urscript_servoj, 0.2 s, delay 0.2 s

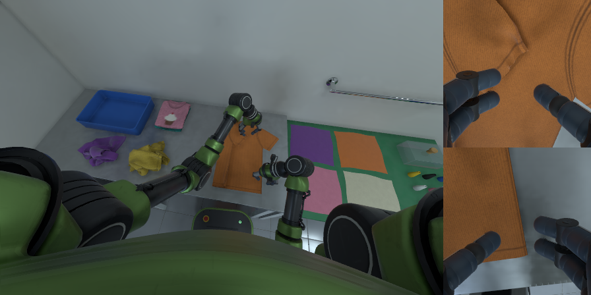R joints 7 -21 135 42 -107 107, 321 -178 59, 0 0 -100, -14 -99 0, 30, tips 0 -24 145, 12 23 146, -12 23 147. L joints -27 29 81 34 -88 125, 570 -99 85, -1 1 -100, 4 -100 -1, 30, tips 0 24 145, 12 -23 146, -12 -23 147. Torso joints 598. Base. Head 5 62. Camera 97 5 784, 47 4 -88, 9 -100 0
servoj([0.1157, -0.3623, 2.3593, 0.7369, -1.8718, 1.8697]) # right
rq_move(195) # right
set_thumb([0.000, -0.024, 0.145]) # right
set_index([0.012, 0.023, 0.146]) # right
set_middle([-0.012, 0.023, 0.147]) # right
servoj([-0.4764, 0.4988, 1.4218, 0.5885, -1.5432, 2.1866]) # left
rq_move(195) # left
set_thumb([0.000, 0.024, 0.145]) # left
set_index([0.012, -0.023, 0.146]) # left
set_middle([-0.012, -0.023, 0.147]) # left
set_torso([0.598])
set_base([0.000, 0.000, 0.0000])
set_head([0.0888, 1.0828])

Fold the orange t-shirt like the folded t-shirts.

servoj([0.0685, -0.4369, 2.3940, 0.7251, -1.8307, 1.8578]) # right
set_index([0.012, 0.024, 0.146]) # right
servoj([-0.5763, 0.6231, 1.2006, 0.5349, -1.3686, 2.2601]) # left
rq_move(194) # left
set_index([0.012, -0.024, 0.146]) # left
set_middle([-0.012, -0.023, 0.146]) # left
set_base([0.000, 0.000, -0.0001])
